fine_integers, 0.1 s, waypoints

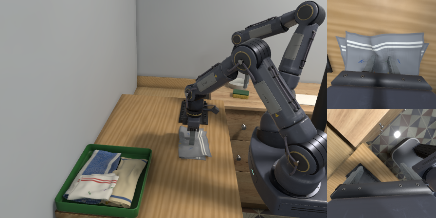R 225 -440 154, 0 1 -100, -81 58 0, 110. L 416 -95 14, 0 0 -100, -2 100 0, 36. Base. Camera 418 987 706, 10 -88 -46, -99 -13 2
22473,-44039,15444,-14388,27895,68,11000,41577,-9484,1434,-353,31411,-16,3575,0,0,0

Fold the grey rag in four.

22445,-44128,15458,-14445,27854,102,10922,41523,-9497,1238,-307,31431,44,4973,3,-23,-3
